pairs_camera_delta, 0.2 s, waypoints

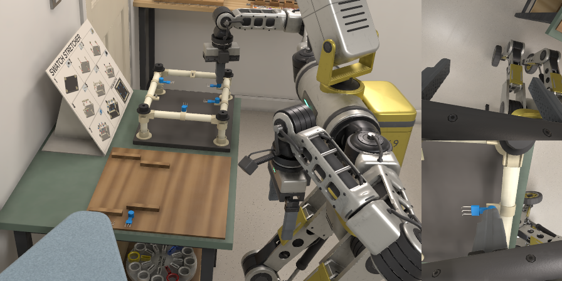R 29 -201 1809, -5 85 53, 98 -6 20, 0. L 139 145 1095, -5 85 53, -11 -53 84, 110. Base. Camera 920, 5 -85 -53

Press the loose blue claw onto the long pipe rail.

R: position x=+1 y=+1 z=+1 rotation rx=+0.0 ry=+0.4 rz=+0.3 | L: position x=-1 y=-1 z=+1
